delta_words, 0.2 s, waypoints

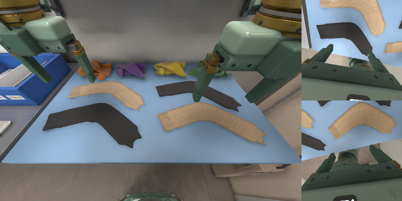R 156 155 144, 0 100 0, 100 0 -2, 106. L -216 162 216, 0 100 0, 100 0 1, 109. Base. Head 0 50. Camera 1168, 0 77 64, 100 0 0

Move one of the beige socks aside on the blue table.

R left 34 down 21 away 21 cw 5 close 10 L left 20 down 20 away 14 ccw 2 close 13 B500500500
